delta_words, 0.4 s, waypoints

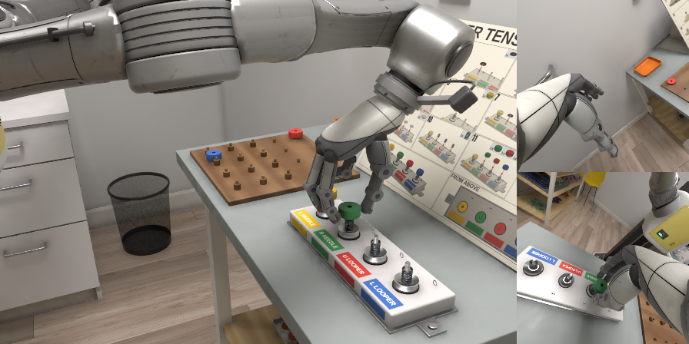R 110 335 618, 0 100 2, -98 1 -19, 31, tips 15 27 134, 26 74 136, 7 74 136, -11 43 71. L -96 135 1251, 0 100 0, -97 0 -24, 104, tips 9 10 133, 25 -112 135, 6 -113 135, -11 -113 131. Base. Camera 1222, -2 41 91, 100 4 0

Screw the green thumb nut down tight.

R up 1 near 1 tipnear 1 ccw 8 open 1t500499500m500501500r500500500 L right 0 tipaway 0 B500500500
